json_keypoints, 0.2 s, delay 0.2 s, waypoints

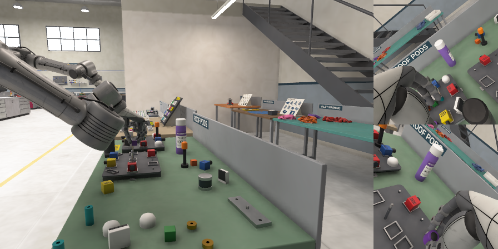R 600 30 136, 0 0 -100, 100 1 0, 15, tips 16 33 134, 26 64 136, 7 65 135, -11 47 60. L 592 391 259, -1 0 -100, -94 34 1, 45, tips 14 -20 134, 25 -81 136, 7 -81 135, -11 -44 71. Base. Camera 260 -934 349, 53 84 -15, 85 -53 -1
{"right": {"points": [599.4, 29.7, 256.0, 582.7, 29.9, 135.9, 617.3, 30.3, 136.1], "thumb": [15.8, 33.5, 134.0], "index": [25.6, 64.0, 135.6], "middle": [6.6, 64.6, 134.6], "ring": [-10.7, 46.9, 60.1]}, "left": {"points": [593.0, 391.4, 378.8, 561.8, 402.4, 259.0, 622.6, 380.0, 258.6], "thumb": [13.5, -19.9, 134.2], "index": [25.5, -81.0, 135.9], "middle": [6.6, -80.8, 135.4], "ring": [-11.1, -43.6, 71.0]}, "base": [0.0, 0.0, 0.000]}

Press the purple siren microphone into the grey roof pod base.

{"right": {"points": [544.5, 90.4, 216.4, 533.6, 90.5, 96.4, 554.4, 90.5, 96.4], "thumb": [16.8, 53.5, 127.0], "index": [23.6, 51.0, 130.5], "middle": [6.6, 56.6, 130.6], "ring": [-10.6, 47.0, 60.2]}, "left": {"points": [593.2, 390.9, 378.7, 562.0, 402.3, 258.9, 623.1, 379.1, 258.6], "thumb": [13.8, -19.5, 134.5], "index": [26.4, -81.1, 135.9], "middle": [6.6, -80.9, 135.4], "ring": [-11.1, -43.2, 70.1]}, "base": [-0.2, 0.7, 0.000]}
